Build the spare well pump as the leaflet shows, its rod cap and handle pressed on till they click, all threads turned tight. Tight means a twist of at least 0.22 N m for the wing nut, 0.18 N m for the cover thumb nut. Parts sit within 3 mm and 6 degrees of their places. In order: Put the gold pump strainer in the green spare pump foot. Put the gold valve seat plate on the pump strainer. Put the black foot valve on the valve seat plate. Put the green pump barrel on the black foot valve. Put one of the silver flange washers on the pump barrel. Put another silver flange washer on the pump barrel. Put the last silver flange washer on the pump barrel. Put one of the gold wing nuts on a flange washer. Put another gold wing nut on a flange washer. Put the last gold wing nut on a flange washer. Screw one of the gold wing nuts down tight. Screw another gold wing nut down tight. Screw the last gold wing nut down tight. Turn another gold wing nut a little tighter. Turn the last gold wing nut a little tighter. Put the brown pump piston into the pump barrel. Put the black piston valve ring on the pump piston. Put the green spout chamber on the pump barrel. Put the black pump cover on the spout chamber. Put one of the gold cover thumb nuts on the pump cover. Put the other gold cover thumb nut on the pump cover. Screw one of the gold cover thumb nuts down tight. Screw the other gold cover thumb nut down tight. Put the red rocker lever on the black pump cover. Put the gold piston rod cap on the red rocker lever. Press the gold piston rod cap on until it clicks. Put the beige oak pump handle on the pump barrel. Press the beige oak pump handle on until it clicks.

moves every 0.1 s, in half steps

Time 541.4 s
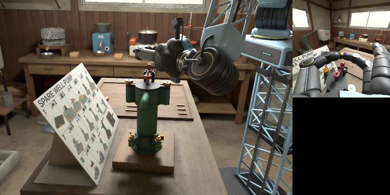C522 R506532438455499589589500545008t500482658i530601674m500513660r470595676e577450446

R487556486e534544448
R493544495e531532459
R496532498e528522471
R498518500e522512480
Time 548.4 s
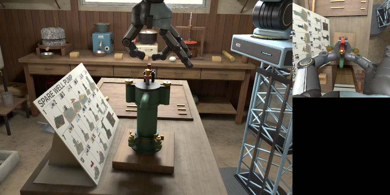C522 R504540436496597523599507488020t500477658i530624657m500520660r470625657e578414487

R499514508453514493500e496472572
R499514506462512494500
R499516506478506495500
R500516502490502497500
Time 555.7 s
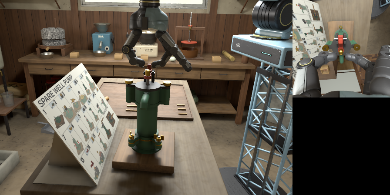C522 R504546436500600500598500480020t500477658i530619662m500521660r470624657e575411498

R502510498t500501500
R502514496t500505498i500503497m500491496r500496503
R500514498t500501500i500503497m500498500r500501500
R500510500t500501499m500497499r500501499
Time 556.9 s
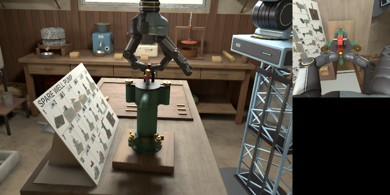C522 R504549436500600500598500480009t500483658i530623658m500515660r470625657e573412497

Rt500499500m500499500
Rt500500499i500500499m500498499r500498502
Rt500501499i500499500m500499499r500496503
Rt500502499i500499500m500499499r500496504
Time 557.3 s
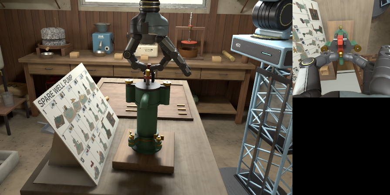C522 R504549436500600500598500480009t500482658i530618662m500514660r470622659e573412497

R500498500r500496504
R500496500i500503497
R500494500
Rr500501499
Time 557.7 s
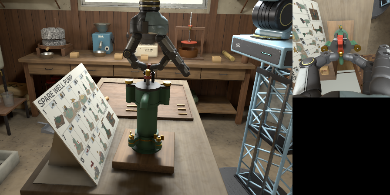C522 R504549436500600500598500480008t500482658i530615665m500514660r470619662e574412498

hold
Rr500501499
Rr500499501
Rr500498501
Rr500499501
hold
Rr500499501
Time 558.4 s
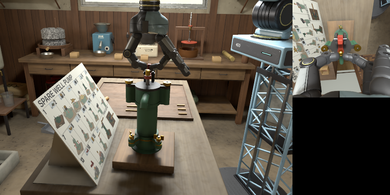C522 R504548436500600500598500480007t500483658i530615665m500513659r470620661e574412498

Rr500501499
hold
Rr500501499
Rr500499500
Rr500498501
Rr500499501
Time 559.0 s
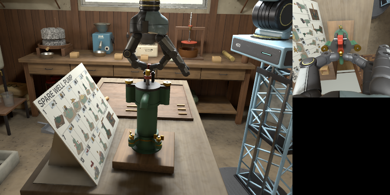C522 R504548436500600500598500480007t500483658i530615665m500513659r470618662e574412498

hold
Rr500499501
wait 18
R500498500
R500496500
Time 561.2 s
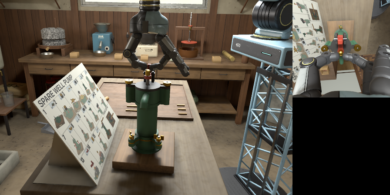C522 R504548436500600500598500480006t500483657i530615665m500513659r470617663e574412498

R500496500
R500496500
R500496500i500510492m500499501r500507494
R500496500t500504501m500496501
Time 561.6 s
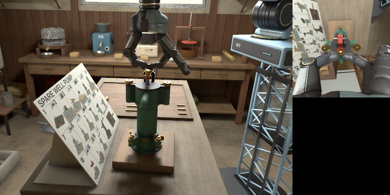C522 R504547436500600500598500480006t500484657i530619662m500513660r470621660e574412498

Rt500505500m500496500r500506495
Rm500495500
Rt500504500
Rt500499500i500502498m500499499
Rt500501500i500500499m500498499r500497502
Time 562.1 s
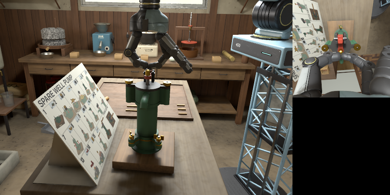C522 R504547436500600500598500480000t500488658i530623659m500509661r470625657e574412498

Rt500501499i500499500r500496503
R500494502i500502499r500497503
R498470504500502500500t500497500i500503497m500502500r500500501
R490442513502508500500t500491500i500505496m500510500r500502499
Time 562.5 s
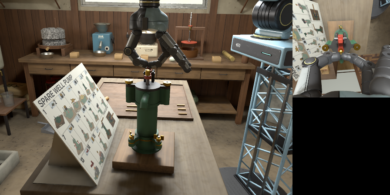C522 R504545436500600500598500479000t500487658i530621660m500509660r470622659e575411499

R471436541504524496500t500486502i500504496m500515500r500502498
R452448571507542495500t500488501m500513500
R433478593507554493500t500493500r500502498
R426504604507562491500
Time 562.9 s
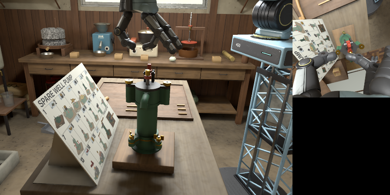C522 R494534450504600503588498453025t500475659i530624657m500523660r470624657e575409503

R426522604507568489500
R424528604508572487500
R425528606506576487500t500499500e440546513
R425528608504578486500
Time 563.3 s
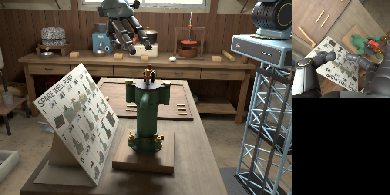C522 R478539472516599502550494414027t500474658i530625657m500524660r470625657e563418507

R427526606502580486500
R427528606500582484500
R429528607496584485500
R432528605493582487500
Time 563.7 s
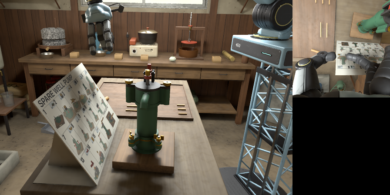C522 R463545495525596488488491401028t500473658i530625656m500524660r470625657e549430516

R434532603491582489500
R436542601489582489500
R441564592487582490500e462550564
R450584581487582494500
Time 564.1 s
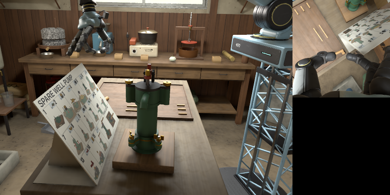C522 R450552514522593469438489423028t500473658i530625656m500524660r470625657e539442530

R467604557486578498500
R482620536486574500500
R496628516488572503500
R504630504488568503500e489522527
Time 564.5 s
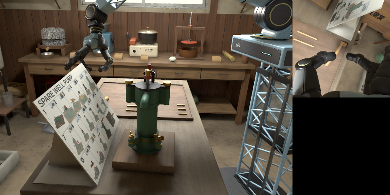C522 R443579526498587451403486478028t500473658i530625656m500524660r470625657e534449541

R506624497489558505500
R506620497493550505500
R506598499495534506500
R506572497498518504500
